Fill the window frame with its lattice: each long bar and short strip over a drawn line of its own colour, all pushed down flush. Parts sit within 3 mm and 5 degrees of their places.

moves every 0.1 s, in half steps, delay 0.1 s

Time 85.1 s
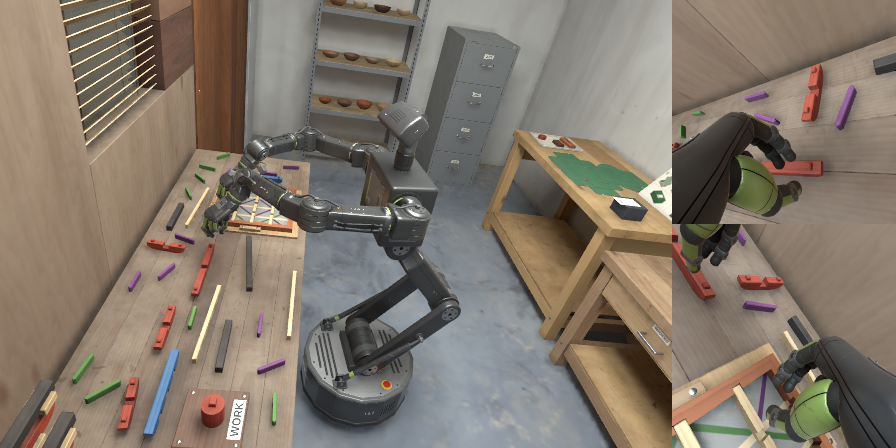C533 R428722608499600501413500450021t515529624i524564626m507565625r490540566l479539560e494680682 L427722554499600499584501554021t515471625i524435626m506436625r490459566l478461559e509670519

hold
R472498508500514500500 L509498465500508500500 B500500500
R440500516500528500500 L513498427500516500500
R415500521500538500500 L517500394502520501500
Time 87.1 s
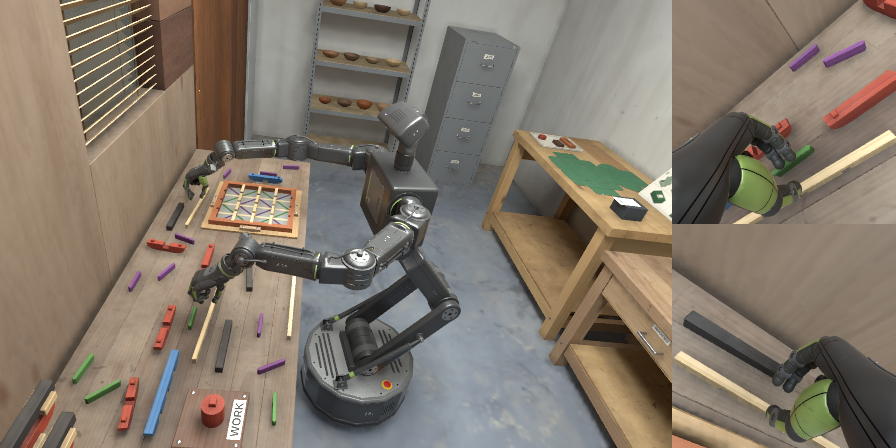C533 R393726619500600500400500503021t515529624i524564626m507565625r490540566l479539560e485680656 L440726478500600500600500501021t515471625i524435626m506436625r490459566l478461559e540676472

hold
L501498503
R503496499
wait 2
L503498503
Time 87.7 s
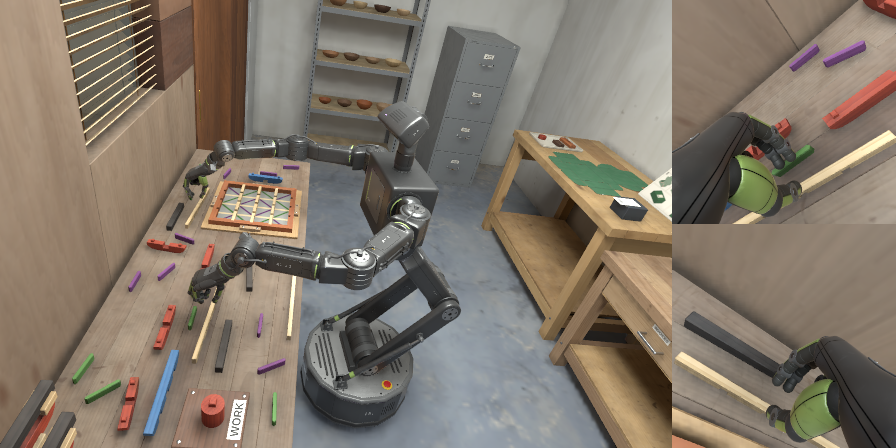C533 R393725619500600500400500503021t515529624i524564626m507565625r490540566l479539560e485680656 L440726479500600500600500501021t515471625i524435626m506436625r490459566l478461559e540676472

hold
R502510501500502500500 L503510503
R499534496 L506530506
R499550496 L506546508500498500500
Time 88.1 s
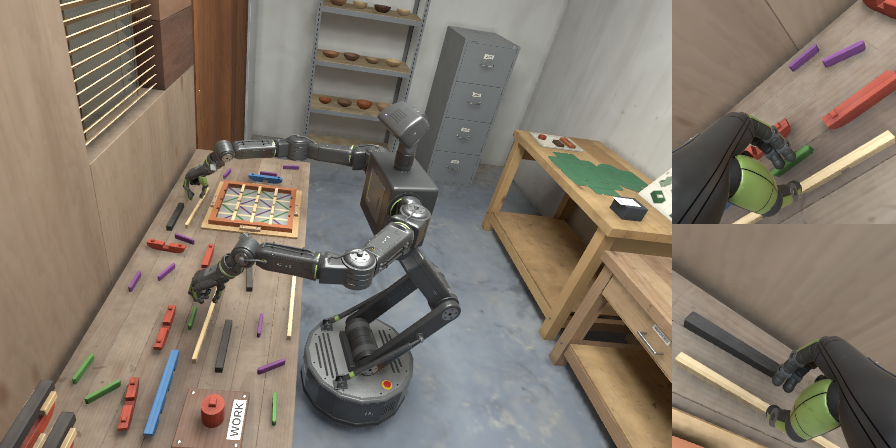C533 R393729618500600500400500504021t515529624i524564626m507565625r490540566l479539560e485681655 L440729479500600500600500500021t515471625i524435626m506436625r490459566l478461559e540678472

R501554498 L504550506
R502544501 L503544503
R504534501 L502532501
R504522501t500505500i500494500m500495500 L502520501t500494500i500506500m500505500e492504506
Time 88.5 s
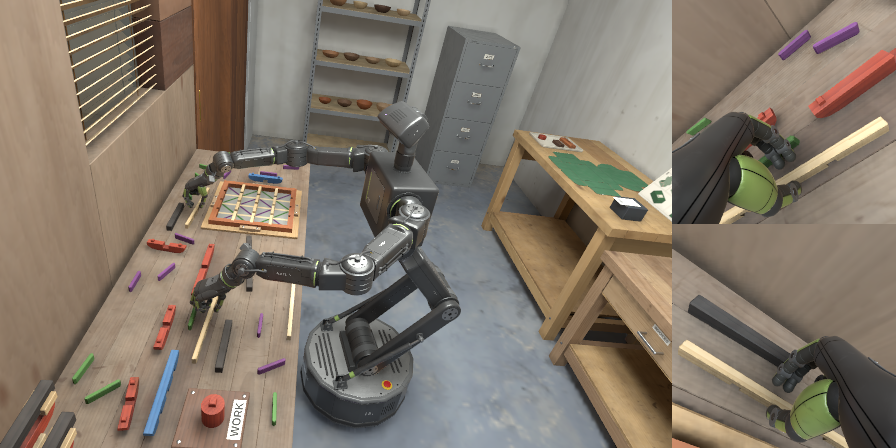C533 R393738618500600500400500504021t515529624i524564626m507565625r490540566l479539560e486686653 L440738480500600500600500501021t515471625i524435626m506436625r490459566l478461559e540682472

R504512501 L503510503
R503504503i500494500m500495500 L501502503t500494500i500506500m500505500
Rt499504500i500494500m500495500 Lt500494500i500506500m500505500
Rt499504500i500494499m500495500 Lt500499500i500502500m500505500
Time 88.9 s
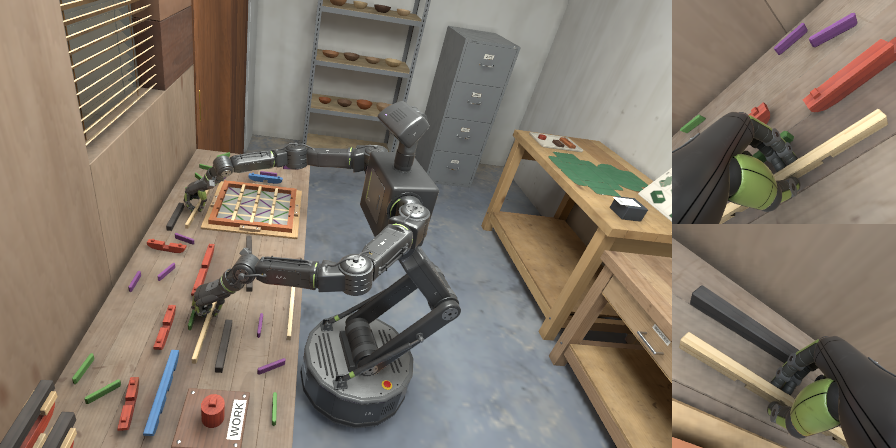C533 R393741618500600500400500504011t516533624i524559626m507560625r490540566l479539560e486687653 L440741480500600500600500501010t515466625i524441626m506441625r490459566l478461559e540682472

Rt500499500i500499499m500495500 Lt500495498i499503499m500501499
Rt500504499i499497499m500499499 Lt501490496i498504498m500502498r500500498l501500498
R502496501t501509497i499495498m499498498r500500498l500501498 Lt501488496i499504498m500502498r500500497
R502494501t501512496m499498498r500500497l501500497 L503494503i499506498m500504498l501500497
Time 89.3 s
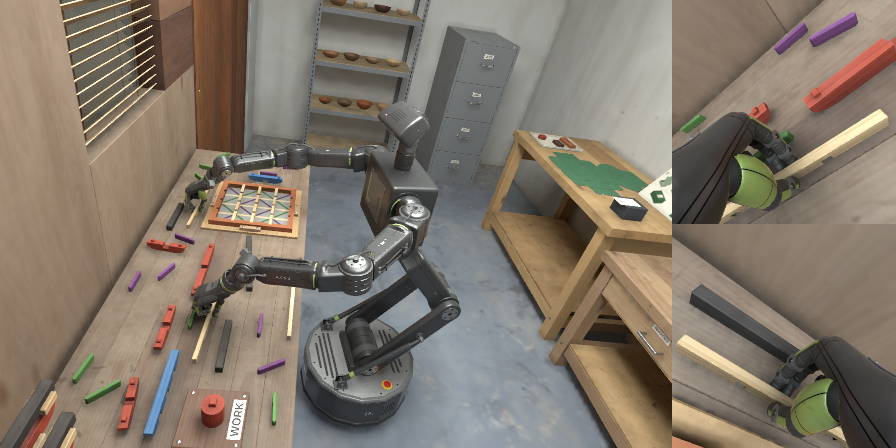C533 R393741618500600500400500504009t515532625i524556626m507557625r490540566l479539560e486687653 L440741479500600500600500501008t515465624i524442626m506441625r490459565l479461558e540682472

R504478501t501511497r500500497l501500497 L503480503m500505498r500500497
R504456501i499495498m500496498r500500497l501500497e499476504 L502456501r500500497l501500498
R504436501m500495498r500500497e497464503 L502434501l500500498
R504424501r500500497l500500498 L502422501r500500497l500500498
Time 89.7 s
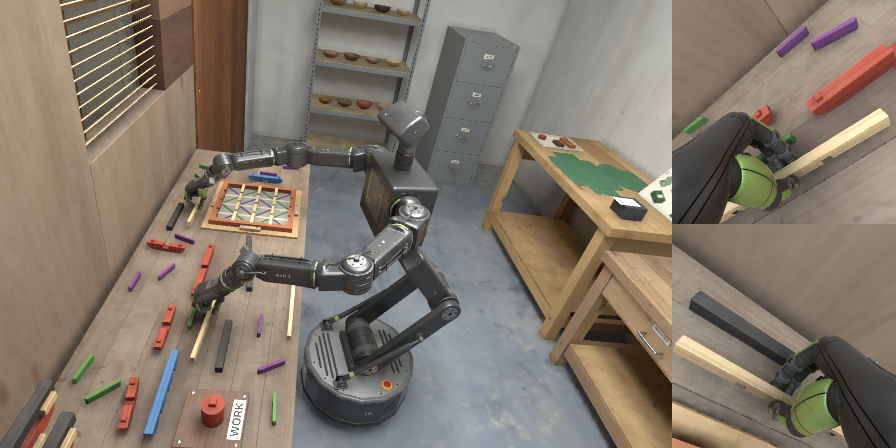C533 R393735618500600500400500504008t515534624i524556625m506558625r490540562l479539556e485683654 L440735480500600500600500501008t515464624i524442626m507441625r490460561l479461556e540679472

R504422501r500500497l500500498 L501422503
R502426501 L501426503r500499497l500499498
R502446501r500501498l500501498 L503448503
R502472501 L501474503
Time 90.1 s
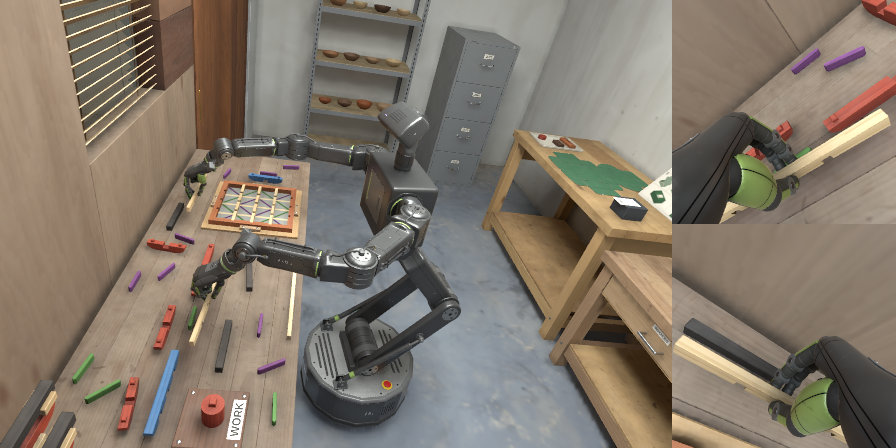C533 R393718618500600500400500504007t515534624i524556625m506558625r490540558l479540553e485676654 L441719480500600500600500502008t515464624i524442626m507441625r491459558l479460553e540674471

R503494503 Lr499499499l500499499
Rt502510497r499501499l500501499 L502498501
hold
Lr500499499l500499499
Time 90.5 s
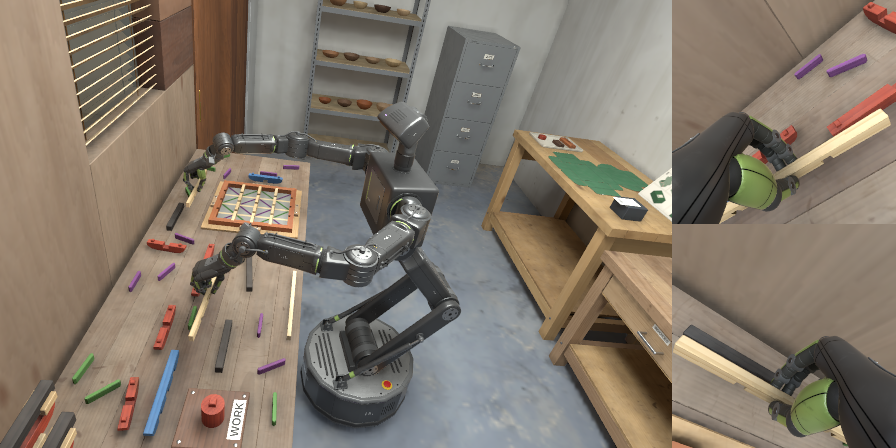C533 R393718618500600500400500504007t515534624i524556625m506557625r490541557l478541552e485676654 L440718480500600500600500501008t515464624i524442626m507441625r490458557l478459552e540674472

Rr500501499l500501499
hold
R503498503
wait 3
B499497501
